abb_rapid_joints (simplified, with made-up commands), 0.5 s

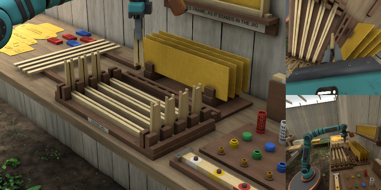R joints 13 16 72 0 92 54, 795 -177 1039, -1 -1 -100, 92 39 -1, 9. Base. Camera -499 -1037 1550, 76 50 -43, 54 -84 -2
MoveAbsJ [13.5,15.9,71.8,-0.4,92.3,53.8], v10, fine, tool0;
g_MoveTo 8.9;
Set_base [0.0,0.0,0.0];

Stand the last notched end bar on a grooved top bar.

MoveAbsJ [7.4,13.4,75.0,-0.2,91.1,22.9], v150, fine, tool0;
g_MoveTo 0.0;
